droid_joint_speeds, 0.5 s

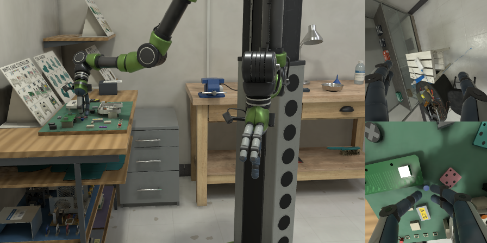R joints 51 24 66 38 -102 75, 449 -574 52, 0 0 -100, -52 -85 0, 16, tips 0 -17 146, 12 16 147, -12 16 147. L joints 43 -13 123 -1 -114 -1, 346 469 131, 43 40 -81, -60 -54 -59, 126, tips 0 75 145, 12 -74 147, -12 -74 147. Torso joints 751. Base. Camera 927 1157 474, -48 -84 -26, -87 50 -1

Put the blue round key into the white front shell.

[0.00, 0.01, -0.10, -0.01, 0.07, -0.05, 0.88, 0.000, 0.000, 0.000, 0.000, 0.000, 0.000, 0.000, 0.000, 0.000, 0.00, 0.00, 0.00, 0.00, 0.00, 0.00, 0.00, 0.000, 0.000, 0.000, 0.000, 0.000, 0.000, 0.000, 0.000, 0.000, 0.000, 0.000, 0.000, 0.000]
